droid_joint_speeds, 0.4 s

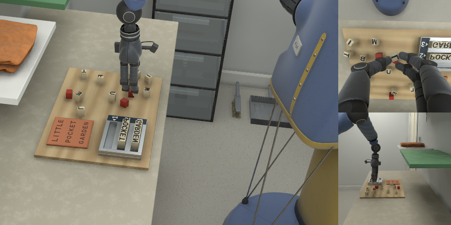R joints 121 31 -119 115 -68 23 100, 666 -123 100, -8 2 -100, 32 95 -1, 12, tips 0 -19 175, 15 19 178, -15 12 176. Torso joints 544. Base. Camera 954 1358 1148, -22 -77 -61, -97 21 9

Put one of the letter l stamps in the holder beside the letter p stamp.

[-0.02, -0.38, -0.12, -0.46, 0.17, 0.31, -1.76, 1.00, 0.000, 0.000, 0.000, 0.000, 0.000, 0.000, 0.000, 0.000, 0.000, 0.000, 0.000, 0.000, 0.000]
